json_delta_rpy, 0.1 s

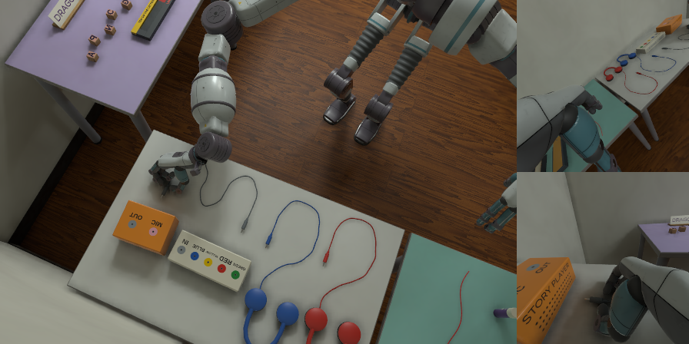R 1021 -275 760, 58 9 -81, 16 -99 0, 11, tips 24 36 133, 26 81 135, 9 54 93. L 532 553 1002, 0 0 -100, -100 0 0, 119, tips 21 13 152, 30 -130 154, 6 -130 154. Base. Camera 1168 222 2106, -26 -20 -94, -61 79 0

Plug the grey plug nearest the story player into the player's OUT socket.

{"right": {"grip": 0.10}}
